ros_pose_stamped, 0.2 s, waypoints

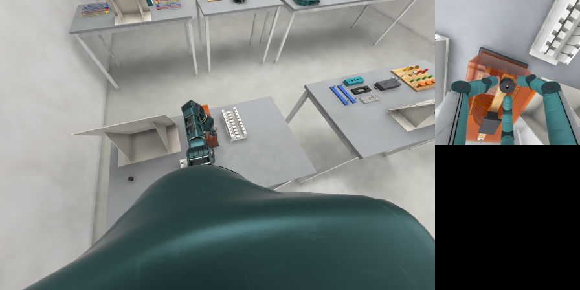R 558 -67 954, 1 11 -99, 15 98 11, 40, tips 0 -29 152, 24 14 152, -24 14 153. Base. Camera 91 -17 1718, 44 -13 -89, -28 -96 0
pose: {position: {x: 0.5576, y: -0.0667, z: 0.9542}, orientation: {x: 0.077, y: 0.996, z: 0.054, w: 0.003}}
gripper: {position: 0.0400}
thumb: {thumb_x: 0.0000, thumb_y: -0.0289, thumb_z: 0.1520}
index: {index_x: 0.0241, index_y: 0.0139, index_z: 0.1522}
middle: {middle_x: -0.0244, middle_y: 0.0141, middle_z: 0.1526}
base: {forward: 0.0000, left: 0.0000, turn_left: 0.000}

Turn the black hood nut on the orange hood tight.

pose: {position: {x: 0.5571, y: -0.0666, z: 0.9534}, orientation: {x: -0.149, y: 0.987, z: 0.053, w: -0.009}}
thumb: {thumb_x: 0.0000, thumb_y: -0.0287, thumb_z: 0.1520}
index: {index_x: 0.0239, index_y: 0.0139, index_z: 0.1523}
middle: {middle_x: -0.0247, middle_y: 0.0138, middle_z: 0.1525}
